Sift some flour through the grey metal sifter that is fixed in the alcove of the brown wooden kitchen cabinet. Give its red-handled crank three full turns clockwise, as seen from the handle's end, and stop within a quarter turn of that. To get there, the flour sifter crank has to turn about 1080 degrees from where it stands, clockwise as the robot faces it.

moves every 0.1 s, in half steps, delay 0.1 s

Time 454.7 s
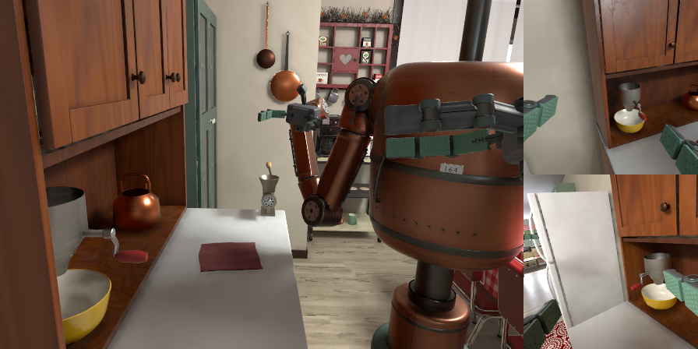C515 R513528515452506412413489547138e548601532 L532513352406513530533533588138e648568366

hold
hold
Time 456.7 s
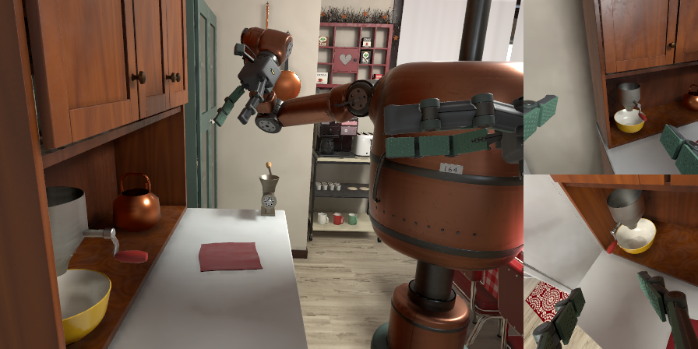C515 R479524481458570442431516570079e508531590 L532513352406513530533533589138e648568366

R441576407514528486491e433396429
R443574411512528486500e431438411
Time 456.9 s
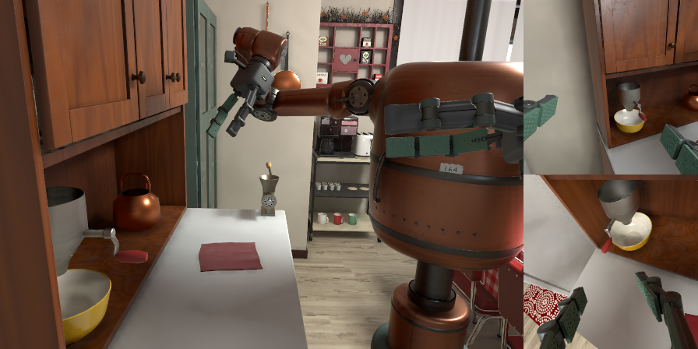C515 R474530474457575449437516576073e502521587 L532513352406513530533533589138e648568366

R443574411510528488500e427496387
R443576407510530488494
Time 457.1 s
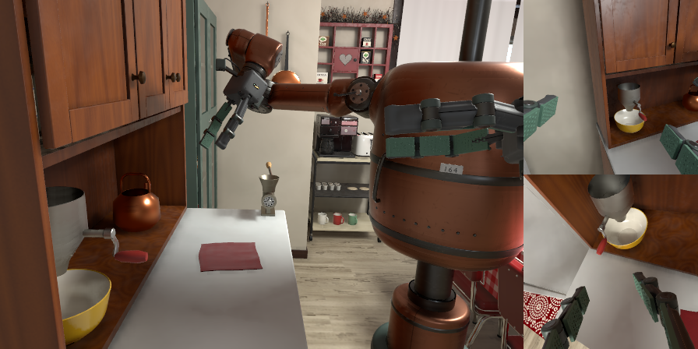C515 R470536467456578455444515581068e497514581 L532513352406513530533533589138e648568366

R443582401510530488500 L500500500
R443584395508534488495
